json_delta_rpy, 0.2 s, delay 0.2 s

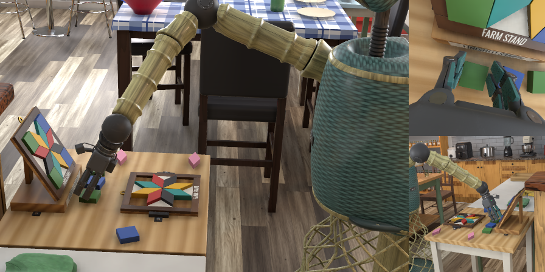R 876 53 40, 44 -3 -90, -6 -100 0, 53. Camera 441 1729 1021, 4 -90 -42, -100 -6 3

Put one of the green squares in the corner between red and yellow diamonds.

{"arm": {"position": {"x": -0.8, "y": 0.3, "z": 16.3}, "grip": 0.38}}
